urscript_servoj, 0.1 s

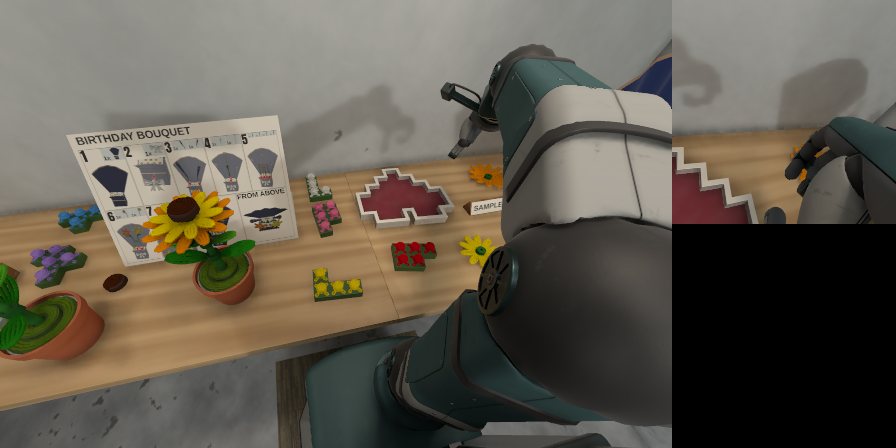R joints 33 -10 105 47 21, 459 -226 192, 17 14 -98, 65 -76 0, 19, tips 17 23 106, 17 71 108, 6 44 74. Torso joints 318. Base. Head -12 49. Camera 17 157 507, 65 -13 -75, -20 -98 0
servoj([0.5722, -0.1821, 1.8312, 0.8129, 0.3591])
rq_move(204)
set_thumb([0.017, 0.023, 0.106])
set_index([0.017, 0.071, 0.108])
set_middle([0.006, 0.044, 0.074])
set_torso([0.318])
set_base([0.000, 0.000, 0.0000])
set_head([-0.2010, 0.8493])

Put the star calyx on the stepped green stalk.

servoj([0.6710, -0.2085, 1.9043, 0.7533, 0.4318])
rq_move(205)
set_index([0.017, 0.070, 0.108])
